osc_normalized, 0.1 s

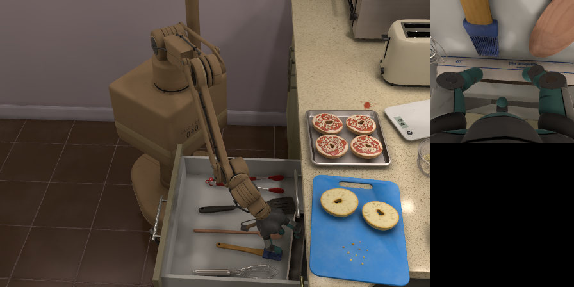R 748 -259 670, 57 22 -79, -4 97 24, 71, tips 0 -46 120, 41 23 120, -40 23 120. Camera 1292 -1218 2094, -48 56 -68, 77 63 -3

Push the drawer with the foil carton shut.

[-0.101, -0.046, 0.088, 0.007, 0.003, -0.003, -0.03, 0.000, 0.015, 0.001, -0.009, -0.002, 0.001, 0.012, -0.009, 0.000]
